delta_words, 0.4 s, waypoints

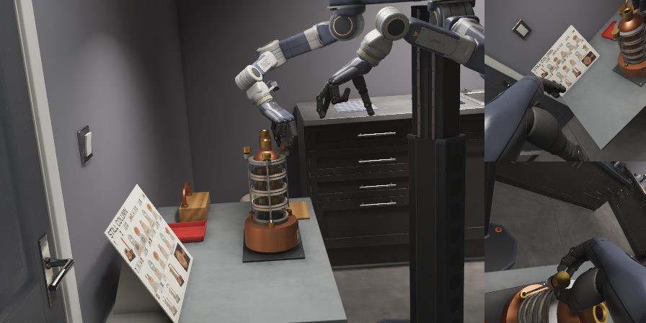R 103 419 1861, 0 100 0, 78 0 -63, 19, tips 14 30 124, 24 64 125, 6 64 124, -10 41 58, -21 40 52. L 239 262 1466, 0 100 0, 96 0 -28, 96, tips 15 12 123, 24 -106 124, 6 -106 125, -10 -41 66, -21 -39 60. Base. Camera 753, -2 24 97, 100 8 0

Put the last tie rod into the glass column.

R right 2 down 2 away 2 cw 45 close 14t505528489i498484495m499485493r500500499l500501499 L right 0 ccw 1t500500499i500500500m500501500r500500499l500500500 B500500500
